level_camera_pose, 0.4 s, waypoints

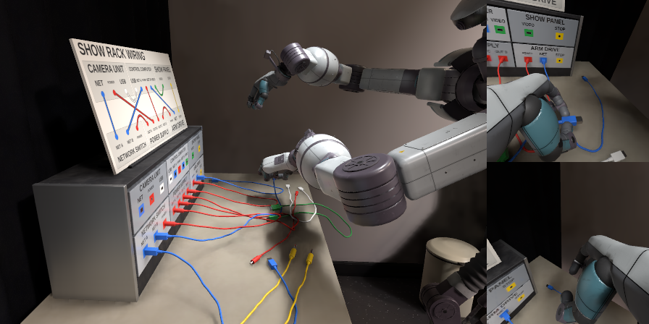R 31 142 1312, -47 88 -13, -27 0 96, 21, tips 24 29 134, 25 87 135, 9 54 93. L 114 401 1221, 3 77 63, 100 1 -6, 1, tips 25 -42 133, 28 -71 136, 9 -57 77. Base. Camera 1275, 0 26 97, 100 1 0
R508536578453588487473500596021t500500500i500500500m500500500 L528600555503577563600501494001t500500500i500500500m500500500 B500500500

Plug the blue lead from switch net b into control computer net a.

R507536578453588487473500596022i500501500 L513590534489578561599503513000t501487494i501513493m500500501
